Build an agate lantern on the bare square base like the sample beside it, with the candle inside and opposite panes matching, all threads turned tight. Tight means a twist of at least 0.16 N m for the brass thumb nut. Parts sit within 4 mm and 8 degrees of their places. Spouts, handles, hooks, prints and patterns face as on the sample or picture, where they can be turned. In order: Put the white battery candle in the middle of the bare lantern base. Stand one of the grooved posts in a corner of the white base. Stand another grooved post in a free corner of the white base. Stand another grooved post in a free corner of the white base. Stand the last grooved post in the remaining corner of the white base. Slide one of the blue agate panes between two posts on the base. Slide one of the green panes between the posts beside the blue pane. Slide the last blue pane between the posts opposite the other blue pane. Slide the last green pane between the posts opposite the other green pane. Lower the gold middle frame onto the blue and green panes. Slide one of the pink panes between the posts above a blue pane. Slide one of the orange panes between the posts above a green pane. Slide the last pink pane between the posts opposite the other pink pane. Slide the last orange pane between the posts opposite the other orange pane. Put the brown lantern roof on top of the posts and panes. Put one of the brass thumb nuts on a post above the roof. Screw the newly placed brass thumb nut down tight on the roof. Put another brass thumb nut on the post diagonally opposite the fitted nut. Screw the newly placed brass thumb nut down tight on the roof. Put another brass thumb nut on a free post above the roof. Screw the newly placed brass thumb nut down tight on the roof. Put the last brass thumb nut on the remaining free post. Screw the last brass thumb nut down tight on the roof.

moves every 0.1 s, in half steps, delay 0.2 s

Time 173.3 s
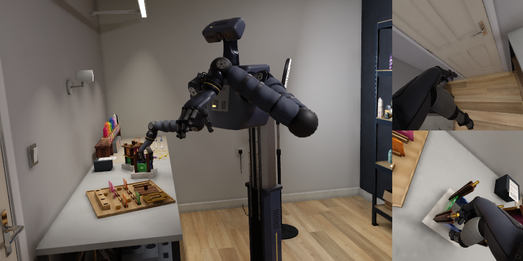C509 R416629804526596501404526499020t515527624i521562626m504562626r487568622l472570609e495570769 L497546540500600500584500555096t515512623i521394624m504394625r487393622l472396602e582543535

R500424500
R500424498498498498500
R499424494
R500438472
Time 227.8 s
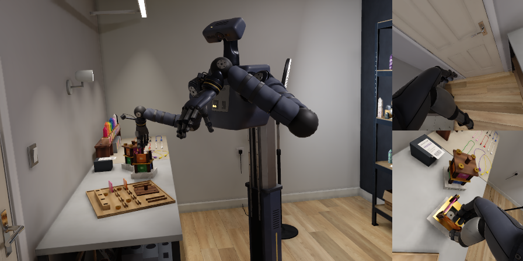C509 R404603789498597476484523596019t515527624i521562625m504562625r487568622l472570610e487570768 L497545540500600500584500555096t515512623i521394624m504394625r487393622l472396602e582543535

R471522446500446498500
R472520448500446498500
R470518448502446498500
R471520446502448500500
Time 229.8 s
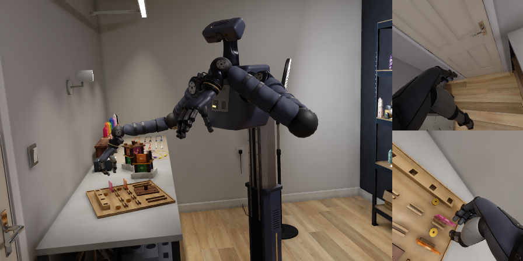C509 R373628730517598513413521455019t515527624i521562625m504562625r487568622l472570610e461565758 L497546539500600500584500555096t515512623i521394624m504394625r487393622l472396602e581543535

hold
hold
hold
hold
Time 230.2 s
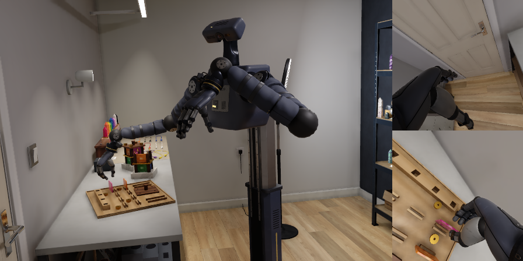C509 R372631729517598513414521454019t515527624i521562625m504562625r487568622l472570610e460567756 L497545540500600500584500555096t515512623i521394624m504394625r487393622l472396602e581543535

R500512502500496500500
R498524504
R498532504500498500500
R500530502
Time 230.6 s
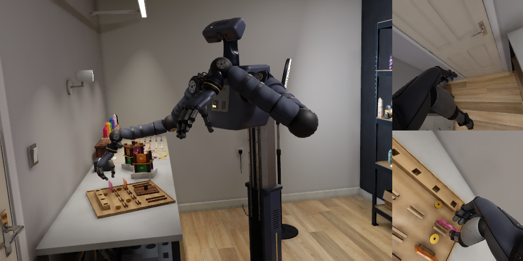C509 R372633729517598513415521452019t515527624i521562625m504562625r487568622l472570610e460568755 L497546539500600500584500555096t515512623i521394624m504394625r487393622l472396602e581543535

R500526500
R500522500
R500512500
hold
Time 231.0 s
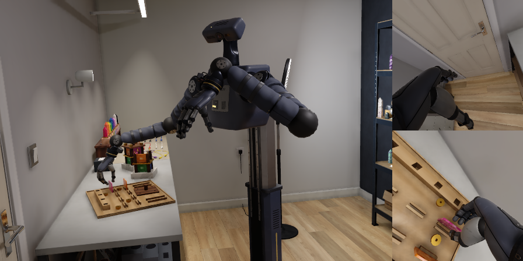C509 R372639729517598513415521452019t515527624i521562625m504562625r487568622l472570610e459570752 L497546539500600500584500555096t515512623i521394624m504394625r487393622l472396602e581543535

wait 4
R500498500
hold
hold
hold
Rt499505500i501495499m500495498
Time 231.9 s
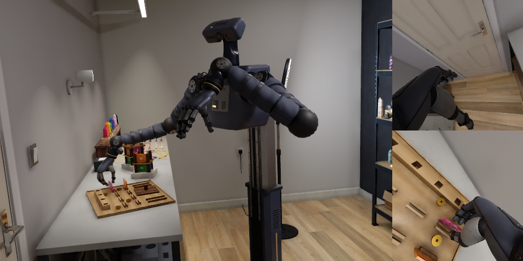C509 R372639729516598513415521452019t515527624i521562625m504562625r487568622l472570610e459570752 L497546539500600500584500555096t515512623i521394624m504394625r487393622l472396602e581543535

hold
hold
Rt501505500i499495499m501496499
Rt501505500i499495499m501496499
Ri499495498
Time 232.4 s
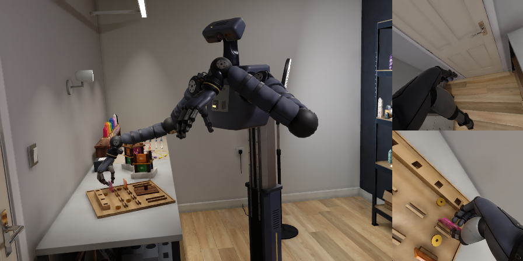C509 R372639729516598513415521452009t514533625i522557624m504556623r487568622l472570610e459570752 L497546539500600500584500555096t515512623i521394624m504394625r487393622l472396602e581543535

Ri500495498m500496499
Rt500503500i500495498m500496499
Rt501505499i500495498m500496498
Rt500505499i500495498m500495497
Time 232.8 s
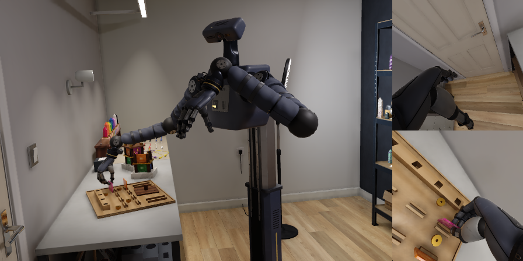C509 R372639729516598513415521452003t515535625i521552623m504552622r487568622l472570610e459570752 L497546539500600500584500555096t515512623i521394624m504394625r487393622l472396602e581543535

Rt500503499
Ri499495498m500495497
R500498500t499503499
R500492500
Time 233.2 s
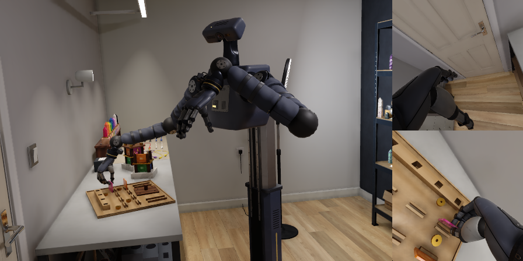C509 R372639729517598513415521452001t515534625i521550622m504550621r487568622l472570610e459570752 L497546539500600500584500555096t515512623i521394624m504394625r487393622l472396602e581543535

R500484500
R500472500
R502460502
R505442507500502500500
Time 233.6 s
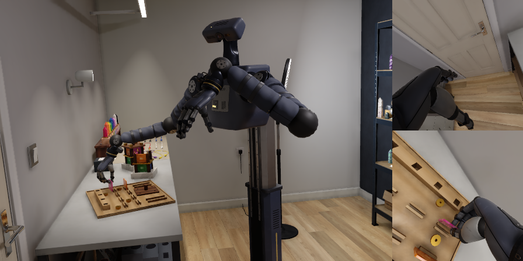C509 R372636729516598513415521452001t514533625i520550622m504549620r487568622l472570610e459569753 L497546539500600500584500555096t515512623i521394624m504394625r487393622l472396602e581543535

R508426515500504500500
R520420535500508500500
R531422554500512498500
R542432570498516498500
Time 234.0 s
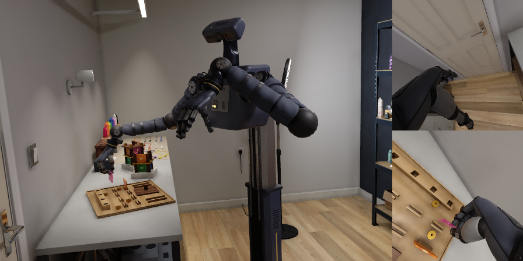C509 R374621733516598513413520455001t514533625i520550622m504549620r487568622l472570610e462562762 L497546539500600500584500555096t515512623i521394624m504394625r487393622l472396602e581543535

R547444578498520498500
R550458585500520498500
R549466587500520498500
R551472589501520496500
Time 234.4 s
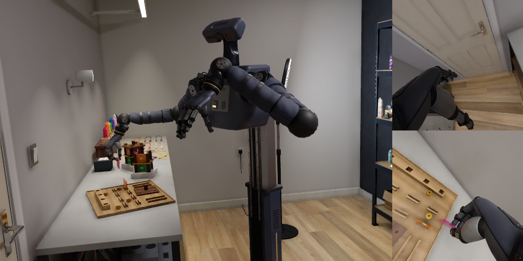C509 R384608750518598510408521467001t514533625i520550622m504549620r487568622l472570610e474555773 L497545540500600500584500555096t515512623i521394624m504394625r487393622l472396602e581543535

R553474591501520496500
R553476591500520498500
R553476591498520498500
R553474591498520498500
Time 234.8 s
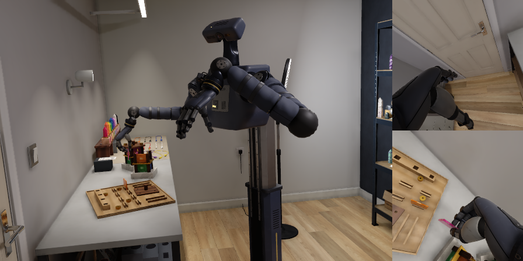C509 R395602769521598506404522481001t514533625i520550622m504549620r487568622l472570610e487556777 L497546539500600500584500555096t515512623i521394624m504394625r487393622l472396602e581543535

R553474591501520496500
R553476589501518496500
R551478587500516498500
R547484578500512498500
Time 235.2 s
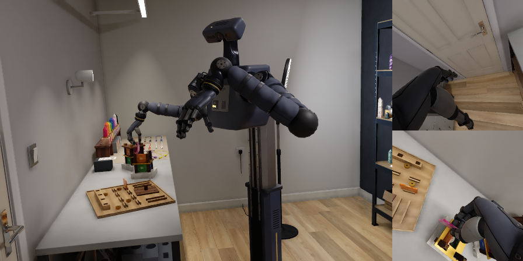C509 R407596789523597502403523496001t514533625i520550622m504549620r487568622l472570610e496557778 L497546540500600500584500555096t515512623i521394624m504394625r487393622l472396602e581543535

R538492563500508500500
R525506543
R513516526
R505512511502500498500
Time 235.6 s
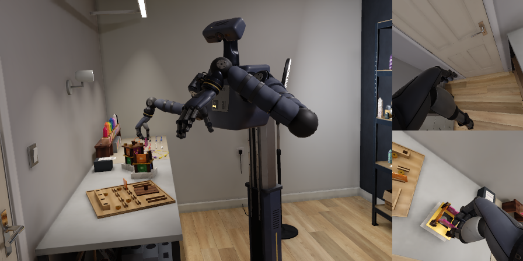C509 R415595803523597500403523502001t514533625i520550622m504549620r487568622l472570610e501556779 L497545540500600500584500555096t515512623i521394624m504394625r487393622l472396602e581543535

hold
hold
hold
hold
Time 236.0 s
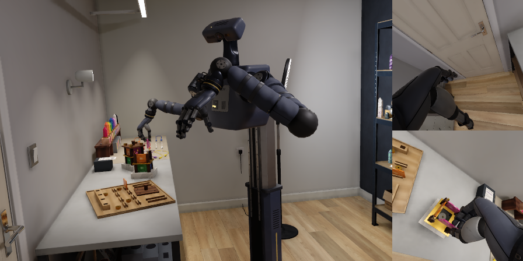C509 R416596805524597501403524502001t514533625i520550622m504549620r487568622l472570610e501557779 L497546539500600500584500555096t515512623i521394624m504394625r487393622l472396602e581543535

hold
R496508498499500496500
R495516495499498494500
R497522496
R498526498500500498500
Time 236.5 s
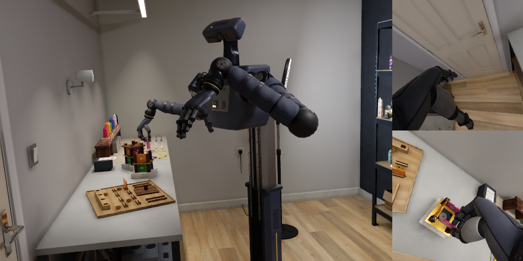C509 R415598804526596501404526501001t514533625i520550622m504549620r487568622l472570610e499556779 L497545540500600500584500555096t515512623i521394624m504394625r487393622l472396602e581543535

R500522500
R500514500
R502512500
R502512500
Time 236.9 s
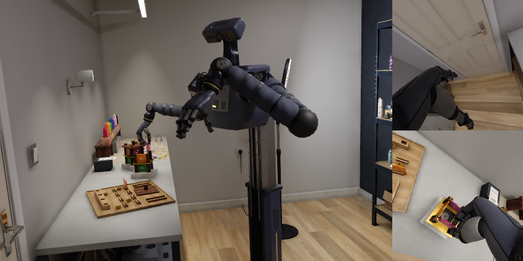C509 R415603804527596501404527501001t514533625i520550622m504549620r487568622l472570610e499557778 L497545540500600500584500555096t515512623i521394624m504394625r487393622l472396602e581543535

R500512500
R500512500
R500516500
R502522500
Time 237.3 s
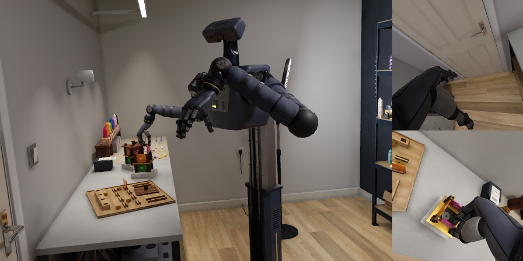C509 R415606804527596501404527501001t514533625i520550622m504549620r487568622l472570610e499558778 L497546540500600500584500555096t515512623i521394624m504394625r487393622l472396602e581543535

R502532502
R502540502
R502536502
R502530502
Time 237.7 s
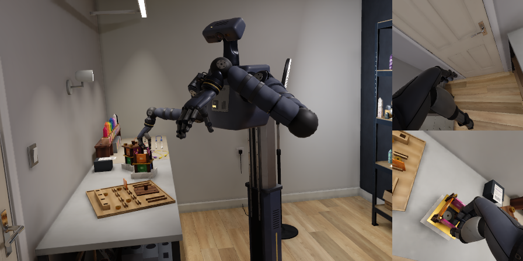C509 R416612804527596501404527501001t514533625i520550622m504549620r487568622l472570610e499561777 L497546539500600500584500555096t515512623i521394624m504394625r487393622l472396602e581543535

R502522500
R502514500e500498500
R502506500
hold
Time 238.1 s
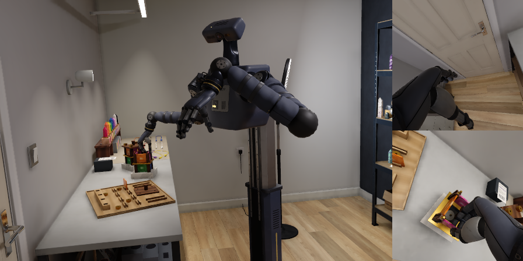C509 R416618805527596501404527501001t514533625i520550622m504549620r487568622l472570610e498562776 L497546539500600500584500555096t515512623i521394624m504394625r487393622l472396602e582543535

hold
Rt502496499i500502500m500504501
Rt504497499
Rt505497499i499502500
Rt501493500i499503500m500504502
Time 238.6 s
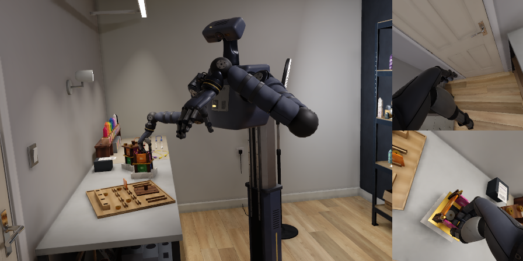C509 R416618805527596501404527501004t515532625i520551622m504550620r487568622l472570610e499561776 L497546539500600500584500555096t515512623i521394624m504394625r487393622l472396602e582543535

Rt498493501m500504502
Rt496495500i500504501m499504501
Rt497500500i501505502m500504502
Ri501505502m500505502
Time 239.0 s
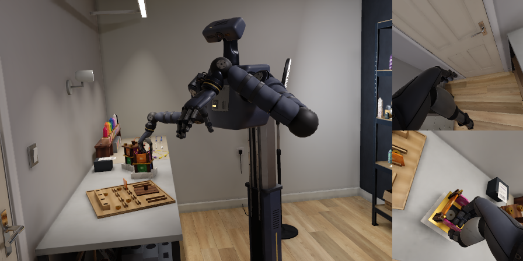C509 R416618805527596501404527501015t517525625i519554622m504555622r487568622l472570610e499561776 L497546539500600500584500555096t515512623i521394624m504394625r487393622l472396602e582543535

Rt500503500i501505502m500505502
Ri501504502
Rm500502501
hold
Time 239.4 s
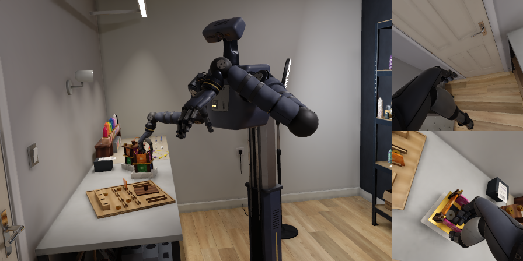C509 R416618805527596501404527501019t515526625i521560625m504561624r487568622l472570610e499561776 L497546540500600500584500555096t515512623i521394624m504394625r487393622l472396602e582543535

R500498500
R500482500
R500464500i500501500
R500444500
R499434492
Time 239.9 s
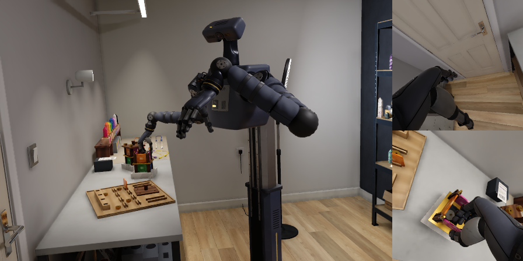C509 R416615805527596501404527501020t515527625i521562626m504562625r487568622l472570610e499560777 L497546540500600500584500555096t515512623i521394624m504394625r487393622l472396602e582543535

R487448462500496500500
R473472430500492500500
R467498409500486500500
R464518403500482502500
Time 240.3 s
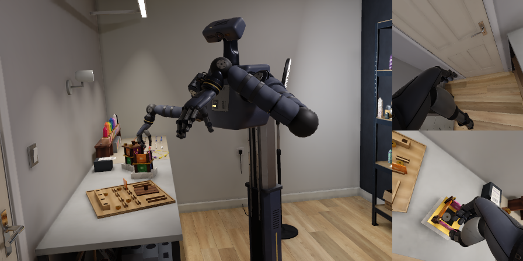C509 R414604799527596501404527499020t515527625i521563626m504562625r487568622l472570610e499558778 L497545540500600500584500555096t515512623i521394624m504394625r487393622l472396602e582543535

R462528400499478504500
R464532403499478504500
R466532403499478504500e473508493
R466530403499478504500
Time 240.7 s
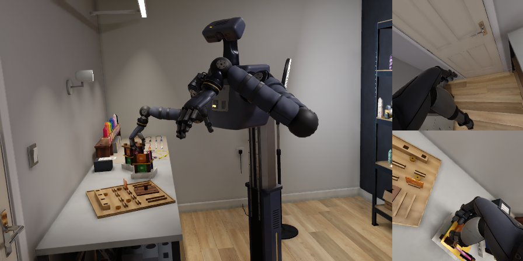C509 R406607778525597506404525486020t515527625i521563626m504562625r487568622l472570610e495561775 L497546539500600500584500555096t515512623i521394624m504394625r487393622l472396602e582543535

R464530403499478504500
R464532403499478504500
R466538405499480504500
R469542411499482504500
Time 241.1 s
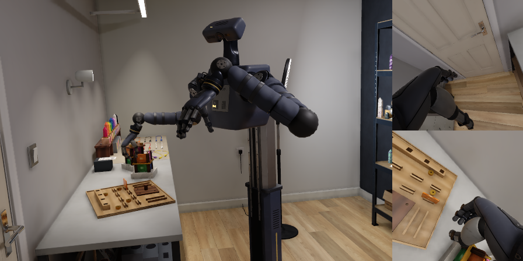C509 R398615756521597510408523470020t515527625i521563626m504562625r487568622l472570610e486563773 L497545540500600500584500555096t515512623i521394624m504394625r487393622l472396602e582543535

R475548428500486502500
R480550447498490502500
R490546470
R498534488
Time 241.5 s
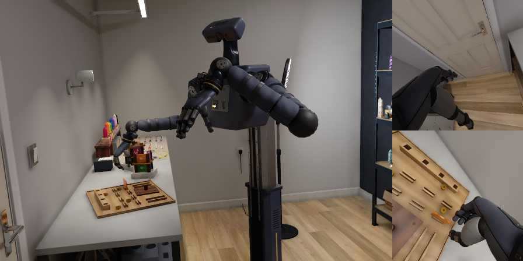C509 R392624739518597513412522458020t515527625i521563626m504562625r487568622l472570610e478567767 L497546539500600500584500555096t515512623i521394624m504394625r487393622l472396602e582543535

R500518498
hold
hold
hold
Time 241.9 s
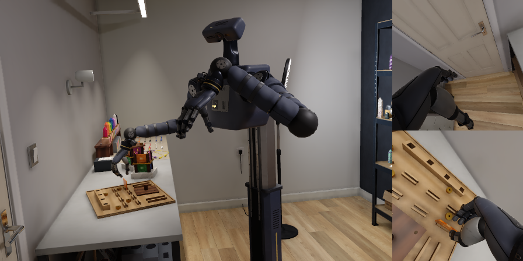C509 R391631736518598512412521457020t515527625i521563626m504562625r487568622l472570610e478569765 L497545540500600500584500555096t515512623i521394624m504394625r487393622l472396602e582543535

R500512500500498502500
R500524500
R502532500
R500532502
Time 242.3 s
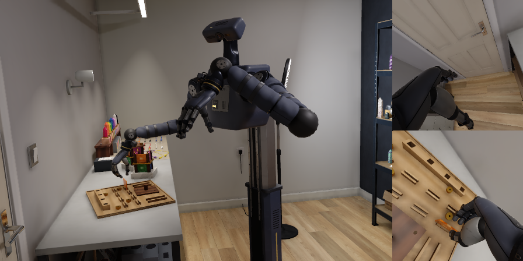C509 R391633736517598512412520456020t515527625i521563626m504562625r487568622l472570610e478570764 L497546539500600500584500555096t515512623i521394624m504394625r487393622l472396602e582543535

R500526500
R500518500
R502512500
hold
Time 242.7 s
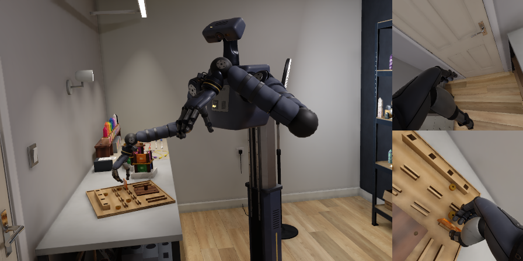C509 R390639736517598512412520456020t515527625i521563626m504562625r487568622l472570610e478572762 L497546539500600500584500555096t515512623i521394624m504394625r487393622l472396602e582543535

hold
hold
Rt499505500i500495498m500495498
hold
Rt500505500i500495499m500495498
